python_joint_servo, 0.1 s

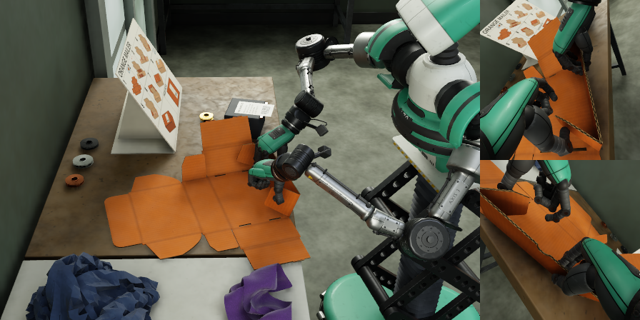R joints 68 57 -77 131 30 -70 67, 459 -106 25, 12 3 -99, 97 20 12, 0, tips 16 40 124, 20 53 125, 4 52 124, -12 48 121, -28 50 109. L joints 46 25 -36 101 66 -77 -26, 502 13 51, 4 -13 -99, -32 94 -14, 34, tips 15 -13 109, 15 -81 111, 6 -43 74, -10 -40 66, -22 -39 60. Torso joints 239. Base. Camera 919 1228 1011, -23 -80 -56, -96 27 1
right.servo_j([1.185, 0.993, -1.350, 2.282, 0.529, -1.228, 1.169])
right.gripper.move(0.000)
right.move_thumb(0.016, 0.040, 0.124)
right.move_index(0.020, 0.053, 0.125)
right.move_middle(0.004, 0.052, 0.124)
right.move_ring(-0.012, 0.048, 0.121)
right.move_little(-0.028, 0.050, 0.109)
left.servo_j([0.810, 0.436, -0.620, 1.767, 1.149, -1.336, -0.460])
left.gripper.move(0.034)
left.move_thumb(0.015, -0.013, 0.109)
left.move_index(0.015, -0.081, 0.111)
left.move_middle(0.006, -0.043, 0.074)
left.move_ring(-0.010, -0.040, 0.066)
left.move_little(-0.022, -0.039, 0.060)
torso.move(0.239)
base.move(0.000, 0.000, 0.000)

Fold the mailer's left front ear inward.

right.servo_j([1.177, 0.987, -1.359, 2.269, 0.529, -1.220, 1.169])
right.move_thumb(0.017, 0.067, 0.111)
right.move_index(0.020, 0.035, 0.117)
right.move_middle(0.004, 0.047, 0.122)
right.move_ring(-0.011, 0.044, 0.119)
left.servo_j([0.845, 0.391, -0.656, 1.705, 1.243, -1.381, -0.616])
left.gripper.move(0.033)
left.move_thumb(0.016, -0.014, 0.109)
left.move_middle(0.006, -0.043, 0.075)
left.move_ring(-0.010, -0.040, 0.067)
left.move_little(-0.021, -0.039, 0.060)
